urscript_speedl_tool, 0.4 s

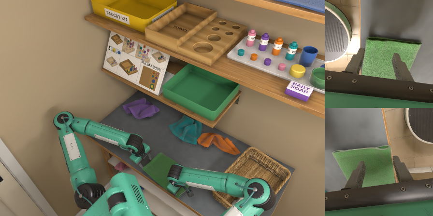R 39 1287 680, 7 98 18, -65 18 -73, 56. L -140 1287 844, 18 98 10, 65 -19 73, 57. Base. Camera 1362, -3 71 70, 100 4 0

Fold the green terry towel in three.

speedl(in_tool([0.021, -0.086, -0.127, -0.22, 0.00, 0.02]), a=5) # right
rq_move(116) # right
speedl(in_tool([0.028, 0.085, -0.131, 0.21, 0.00, -0.02]), a=5) # left
rq_move(117) # left
set_base([0.000, 0.000, 0.000])
